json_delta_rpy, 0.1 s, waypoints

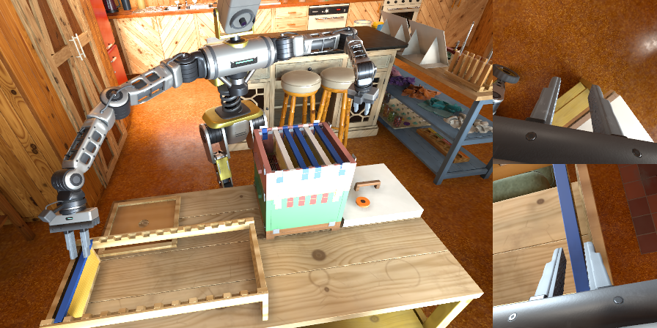R 473 -714 169, 52 -19 -84, -33 -94 0, 24. L 349 444 246, -12 33 -94, 94 35 1, 36. Base. Camera 1100 -482 821, -71 34 -62, 46 89 -4

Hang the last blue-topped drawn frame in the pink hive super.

{"right": {"position": {"x": 0.0, "y": 0.0, "z": -16.0}, "rotation": {"roll": 0.4, "pitch": -0.6, "yaw": -0.1}}, "left": {"position": {"x": -0.1, "y": -0.8, "z": 0.5}}}
